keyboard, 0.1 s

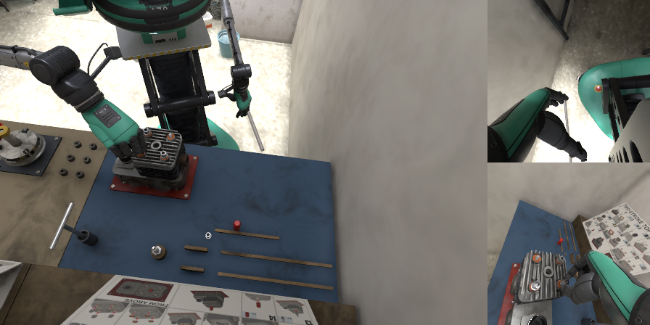R -221 544 334, 2 100 0, 80 -2 -60, 1, tips 15 36 124, 16 58 125, 7 44 67, -10 41 59, -21 41 54. L -1 886 777, -44 76 48, -61 -65 46, 96, tips 15 12 123, 21 -106 124, 4 -106 125, -13 -107 122, -28 -104 102. Base. Camera 1522, 5 87 48, 100 -6 0

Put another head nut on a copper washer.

R> f2 s1 x1
